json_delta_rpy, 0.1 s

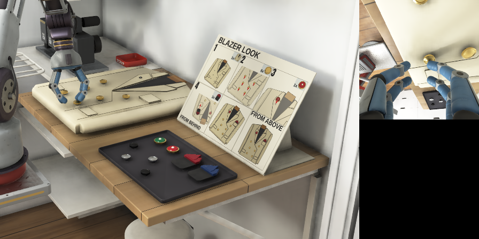R 630 308 74, -5 -34 -94, 98 -18 1, 32, tips 18 -24 146, 18 24 144, -18 24 146, -18 -24 146. Camera -33 -1248 744, 52 75 -40, 83 -56 3

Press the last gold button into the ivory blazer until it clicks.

{"arm": {"position": {"x": 0.1, "y": -1.3, "z": 7.4}, "grip": 0.38, "thumb": {"thumb_x": 0.0, "thumb_y": -2.3, "thumb_z": 0.0}, "index": {"index_x": 0.0, "index_y": 3.9, "index_z": -0.1}, "middle": {"middle_x": 0.0, "middle_y": 2.8, "middle_z": 0.0}, "ring": {"ring_x": 0.0, "ring_y": -2.8, "ring_z": 0.0}}}
